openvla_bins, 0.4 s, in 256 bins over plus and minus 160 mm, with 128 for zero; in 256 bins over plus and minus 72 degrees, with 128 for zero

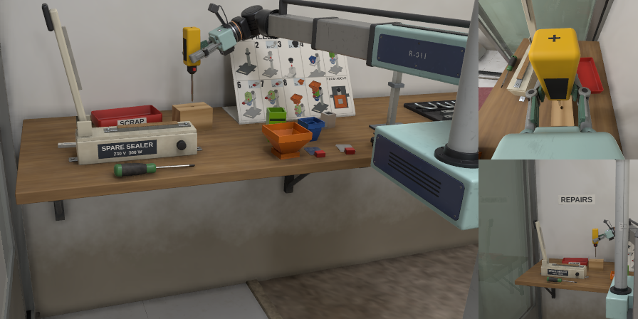R -140 -304 1573, -82 51 -24, -46 -35 82, 41. Base. Camera 1296, 3 -93 -37

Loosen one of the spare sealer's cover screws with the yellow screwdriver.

126 151 66 127 127 128 84 128 128 128
